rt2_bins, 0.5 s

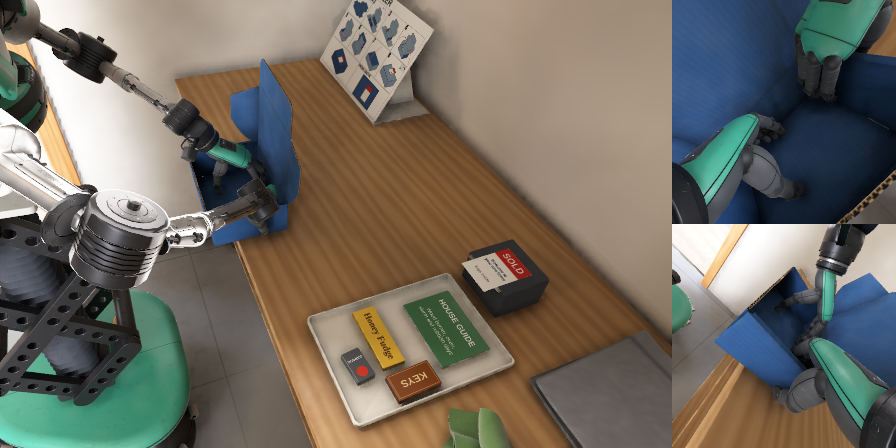R 466 -140 782, 25 8 -96, 2 100 9, 23, tips 15 30 123, 21 69 125, 4 68 125, -13 66 122, -27 65 109. L 452 4 777, 0 -1 -100, -96 27 -1, 81, tips 15 0 125, 21 -95 126, 4 -96 125, -13 -97 121, -28 -97 106. Base. Camera 253 -933 1573, 32 65 -69, 91 -40 5

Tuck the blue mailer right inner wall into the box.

0 128 127 128 128 128 128 255 128 134 126 128 123 127 128 124 127 128 127 127 128 126 128 128 128 128 128 128 128 38 127 129 128 128 127 128 128 128 128 128 128 128 128 128 128 128 128 128
